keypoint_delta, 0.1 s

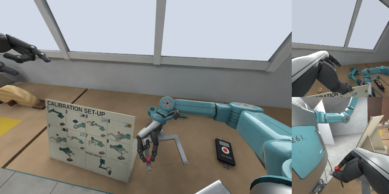R 10 414 134, 9 58 -81, -99 -2 -12, 6, tips 18 33 124, 15 63 125, 7 45 62. L -306 98 253, 80 58 -14, -17 0 -98, 43, tips 15 -7 124, 15 -87 126, 6 -43 74. Base. Head -20 40. Camera 549, 0 64 76, 100 0 0

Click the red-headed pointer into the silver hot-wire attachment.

R500499500516500502484500498t498487499i500511500m500499504 L500500500501500504499500496t500500500i500500500m500500499 B500500500
